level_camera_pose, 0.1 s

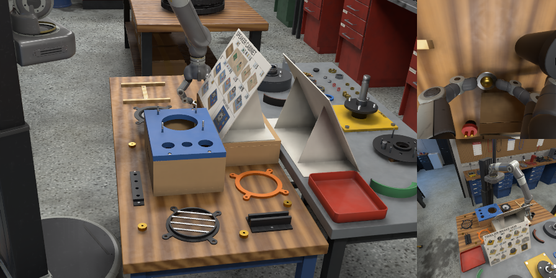R -7 868 1957, 2 100 1, 99 -3 13, 35, tips 0 -30 158, 30 125 157, 0 29 161, -30 125 157. Base. Camera 1694, 2 47 88, 100 -5 0
R498717739502600501599497513035t500500500i500500500m500500500r500500500 B500500500

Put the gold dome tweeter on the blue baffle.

R498717739502600501599497513021t500502500i500498502m500494497r500497503
